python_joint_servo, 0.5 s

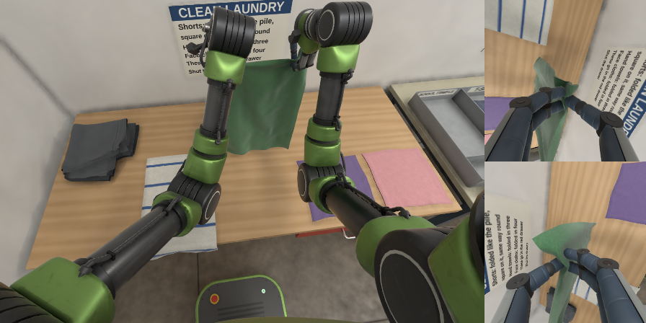R joints 5 37 118 13 -92 167, 673 -245 1298, 40 -1 -92, -89 -24 -39, 0, tips 0 -8 142, 12 6 144, -12 8 145. L joints -32 44 102 -33 -88 -157, 674 -39 1297, 40 0 -91, 91 13 40, 0, tips 0 7 142, 12 -8 144, -12 -8 144. Torso joints 717. Base. Head -8 58. Camera 104 -11 1708, 52 -7 -85, -14 -99 0
right.servo_j([0.089, 0.649, 2.053, 0.232, -1.609, 2.913])
right.gripper.move(0.000)
right.move_thumb(0.000, -0.008, 0.142)
right.move_index(0.012, 0.006, 0.144)
right.move_middle(-0.012, 0.008, 0.145)
left.servo_j([-0.552, 0.762, 1.780, -0.572, -1.529, -2.733])
left.gripper.move(0.000)
left.move_thumb(0.000, 0.007, 0.142)
left.move_index(0.012, -0.008, 0.144)
left.move_middle(-0.012, -0.008, 0.144)
torso.move(0.717)
base.move(0.000, 0.000, 0.000)
head.move(-0.140, 1.012)

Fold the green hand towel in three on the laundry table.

right.servo_j([0.079, 0.681, 1.928, 0.223, -1.491, 2.890])
right.move_thumb(0.000, 0.009, 0.133)
right.move_index(0.012, -0.007, 0.138)
right.move_middle(-0.012, -0.007, 0.138)
left.servo_j([-0.516, 0.798, 1.659, -0.553, -1.421, -2.701])
left.move_thumb(0.000, -0.009, 0.133)
left.move_index(0.012, 0.006, 0.138)
left.move_middle(-0.012, 0.005, 0.139)
